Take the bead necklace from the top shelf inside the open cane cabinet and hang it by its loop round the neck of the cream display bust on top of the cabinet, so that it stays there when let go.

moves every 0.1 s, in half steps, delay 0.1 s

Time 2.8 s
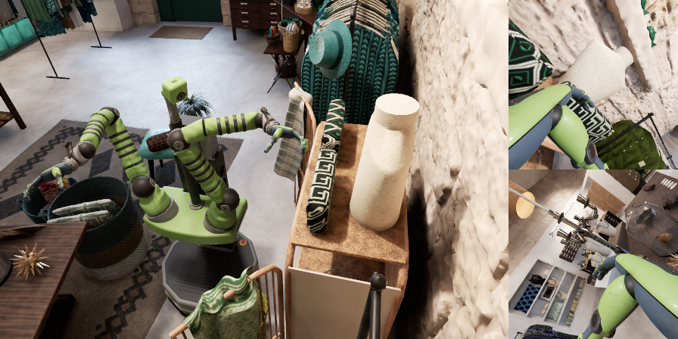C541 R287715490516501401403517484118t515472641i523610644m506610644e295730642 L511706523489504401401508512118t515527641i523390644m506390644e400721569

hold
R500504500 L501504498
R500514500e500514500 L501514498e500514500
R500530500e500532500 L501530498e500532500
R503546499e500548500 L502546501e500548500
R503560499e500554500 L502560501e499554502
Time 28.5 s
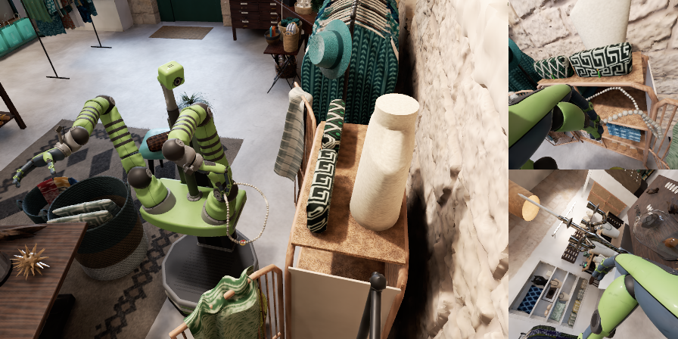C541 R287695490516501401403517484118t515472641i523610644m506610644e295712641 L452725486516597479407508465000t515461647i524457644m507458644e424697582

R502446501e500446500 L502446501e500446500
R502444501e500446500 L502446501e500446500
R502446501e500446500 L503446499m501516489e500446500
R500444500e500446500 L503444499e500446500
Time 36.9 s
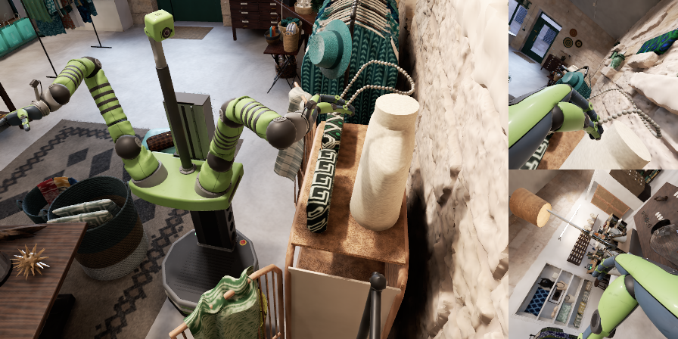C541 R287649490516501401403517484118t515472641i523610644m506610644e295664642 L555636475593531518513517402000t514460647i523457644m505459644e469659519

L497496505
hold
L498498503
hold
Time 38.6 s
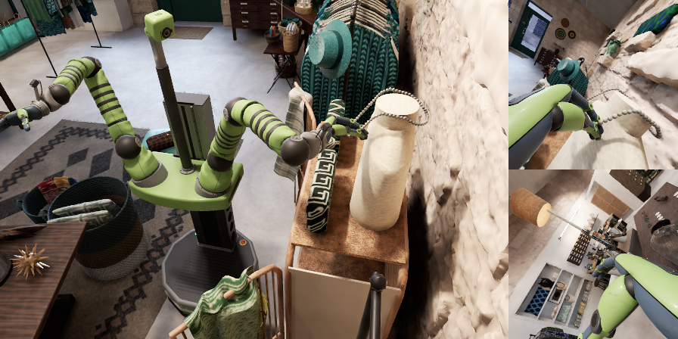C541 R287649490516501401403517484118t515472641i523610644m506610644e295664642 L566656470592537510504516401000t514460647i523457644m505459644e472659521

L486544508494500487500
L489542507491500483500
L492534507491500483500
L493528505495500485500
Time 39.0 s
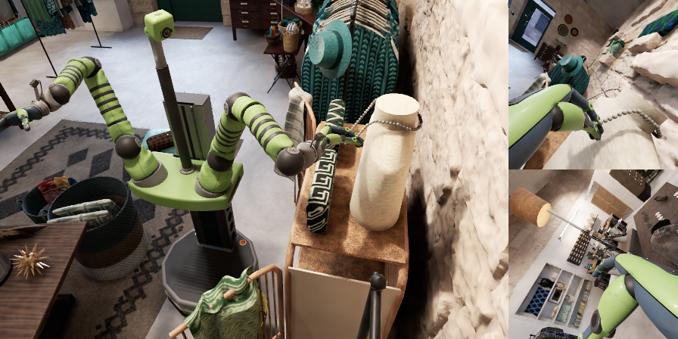C541 R287649490516501401403517484118t515472641i523610644m506610644e295664642 L564663471595531508505512401000t514460647i523457644m505459644e473657526

L495516504496500491500
hold
hold
hold
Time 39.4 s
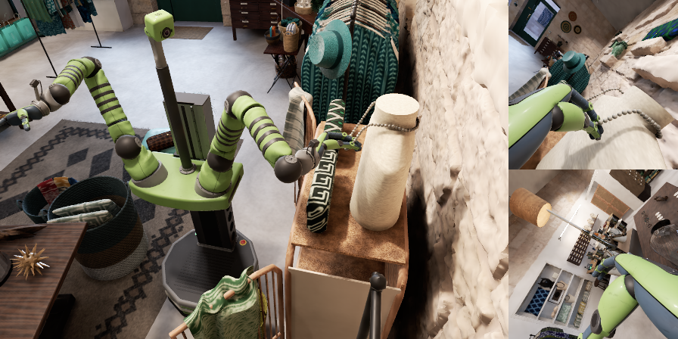C541 R287649490516501401403517484118t515472641i523610644m506610644e295664642 L563667471597525507505508400000t514460647i523457644m505459644e473657527

hold
Lt502482497i494517491m500507497
Lt501500500i500501500m500501500
Lt500501500i499499500m500499500
Lt499501500i498499499m500499499
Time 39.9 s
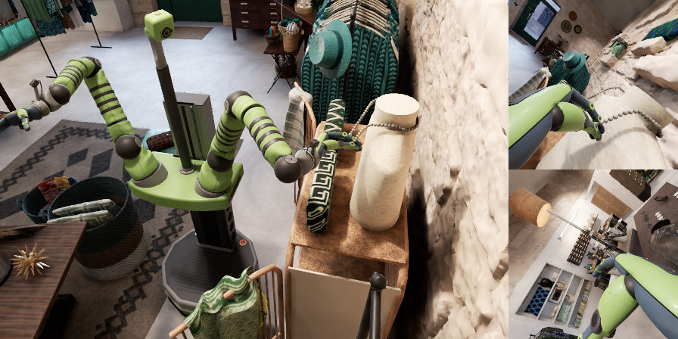C541 R287649490516501401403517484118t515472641i523610644m506610644e295664642 L563667471597525507505508400000t515462647i526457644m505458645e473657527

Lt499501500i498500498m500498499
Lt499503501i499500499m500497500
Lt499512500i499492499m500487500
Lt499522499i500485498m500481499
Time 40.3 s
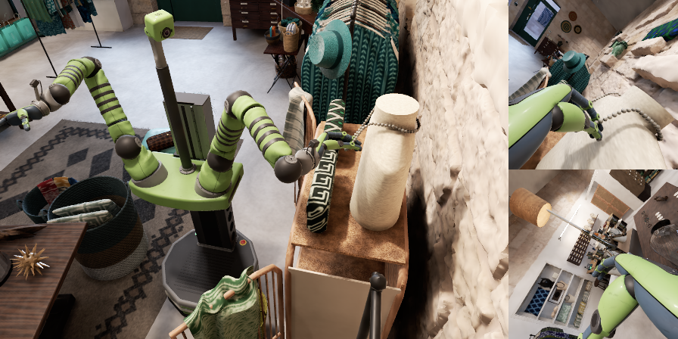C541 R287649490516501401403517484118t515472641i523610644m506610644e295664642 L563667471597525507505508400000t515462647i524452645m505456644e473657527

Lt500524498i499479498m500480499
Lt500521499i499482500m501483500
Lt501515499i499486501m501486500
Lt500508499i500493501
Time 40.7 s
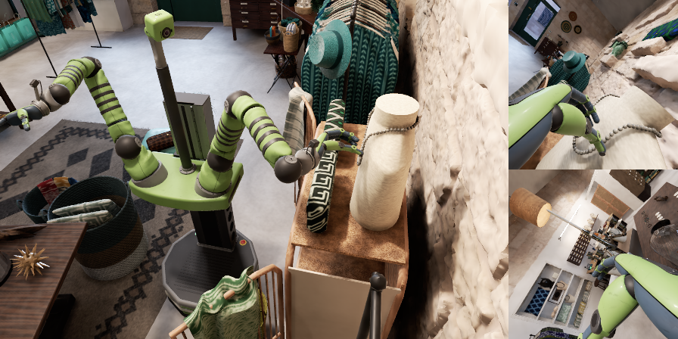C541 R287649490516501401403517484118t515472641i523610644m506610644e295664642 L563667471597525507505508400041t515488646i523432643m506433643e473657527

Lt500501500m500496500
hold
hold
Lt500499500
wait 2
L500498504
L499498506
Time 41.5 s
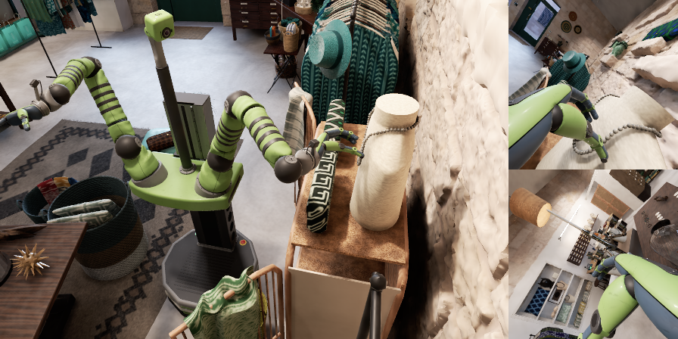C541 R287649490516501401403517484118t515472641i523610644m506610644e295664642 L563667471597525507505508400054t515494646i523425644m506424644e473657527

L499498509
L499498509
L499498509
hold
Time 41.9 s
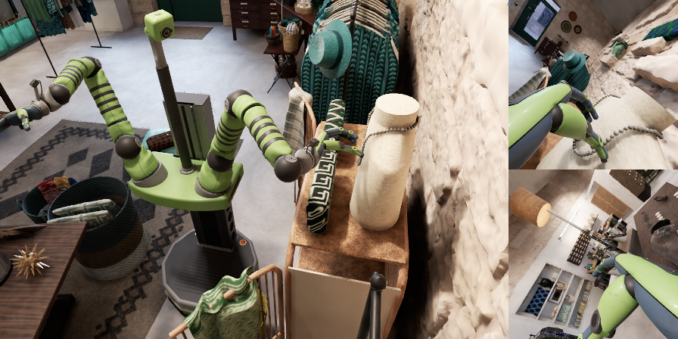C541 R287649490516501401403517484118t515472641i523610644m506610644e295664642 L563667472597525507505508400054t515494646i523425644m506424644e473656528

hold
L498498503
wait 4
L490496501
L477492500
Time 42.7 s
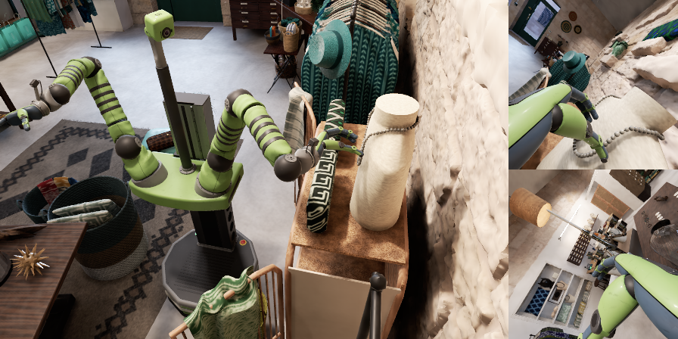C541 R287649490516501401403517484118t515472641i523610644m506610644e295664642 L563667473597525507505508400054t515494646i523425644m506424644e474656529

L459488499
L449486501
L449488505
L458492508
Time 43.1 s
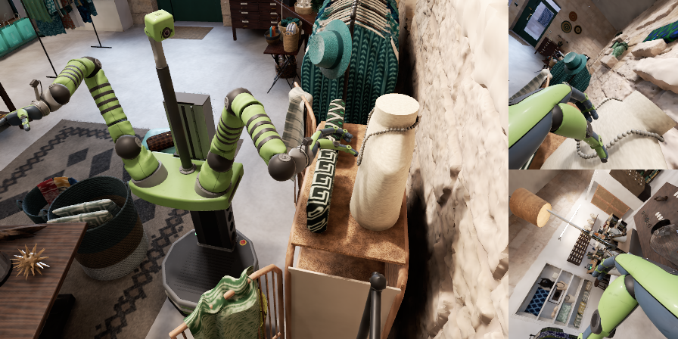C541 R287649490516501401403517484118t515472641i523610644m506610644e295664642 L558665472597525507505508400054t515494646i523425644m506424644e473655530

L464494511e488492514
L469496514e479490513
L467496513e472488512
L466496515e471488511
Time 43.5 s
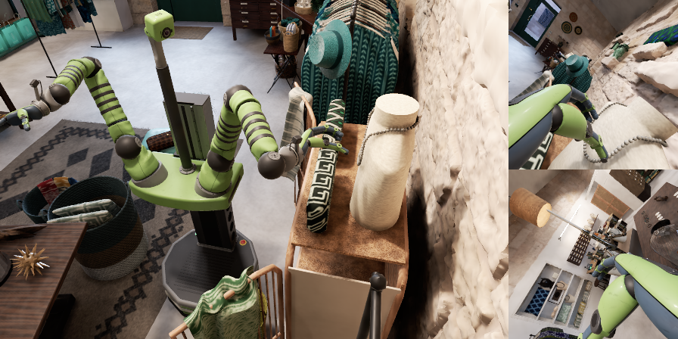C541 R287649490516501401403517484118t515472641i523610644m506610644e295664641 L551664474597525507505508400054t515494646i523425644m506424644e472654533

L466496515e469488510
L465496517e466486511
L465494517e465486512
L462494518e467488513
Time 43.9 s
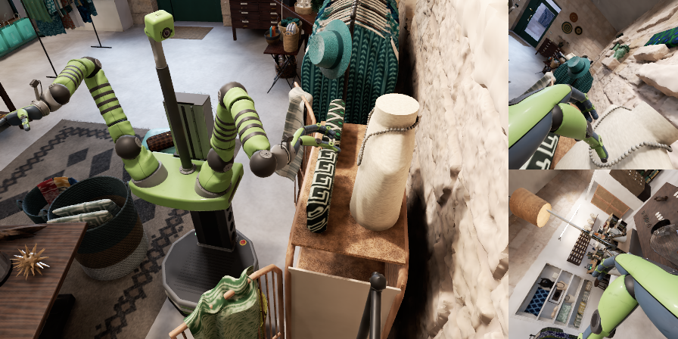C541 R287649490516501401403517484118t515472641i523610644m506610644e295664641 L546664476597524507505508400054t515494646i523425644m506424644e467652536

L462494518e466488515
L457494519e462488518
L453494522e455486518
L461494519e460490514
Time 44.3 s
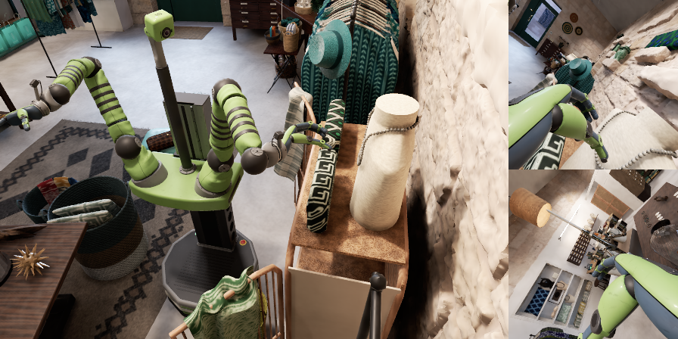C541 R287649490516501401403517484118t515472641i523610644m506610644e295664641 L539663478597525507505508400054t515494646i523425644m506424644e461650538

L476496514
hold
hold
hold
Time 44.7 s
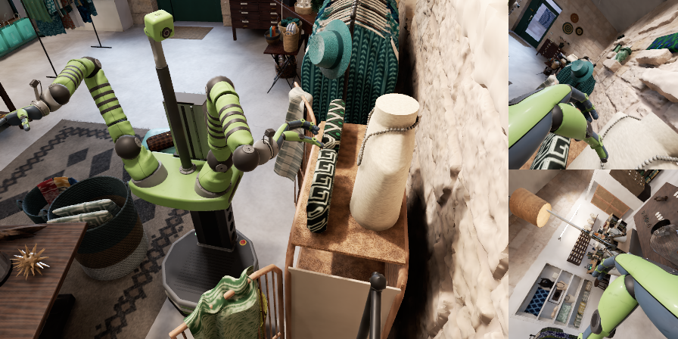C541 R287649490516501401403517484118t515472641i523610644m506610644e295664641 L534662481597524507505508400054t515494646i523425644m506424644e456649540

hold
hold
hold
hold
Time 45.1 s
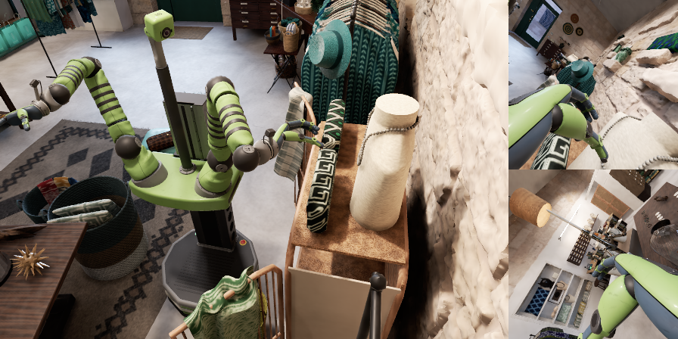C541 R287649490516501401403517484118t515472641i523610644m506610644e295664641 L534662481597525507505508400054t515494646i523425644m506424644e456649540

hold
hold
hold
hold
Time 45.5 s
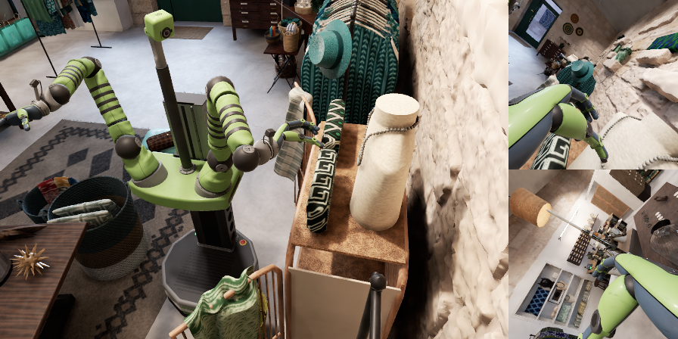C541 R287649490516501401403517484118t515472641i523610644m506610644e295664642 L534662481597525507505508400054t515494646i523425644m506424644e456649540

done
